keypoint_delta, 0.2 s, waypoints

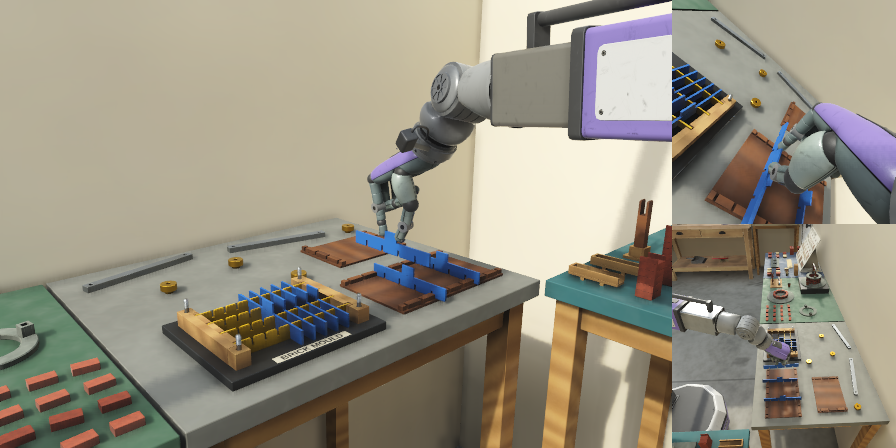R 78 241 817, 0 100 0, -63 0 78, 3, tips 15 29 122, 16 63 122, 7 32 71, -8 28 66, -16 31 57. Base. Camera 337, 0 27 96, 100 1 0

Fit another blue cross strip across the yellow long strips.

R500498501496501502502501495t501508498i500496499m500501500r499501498l501500500 B500500500
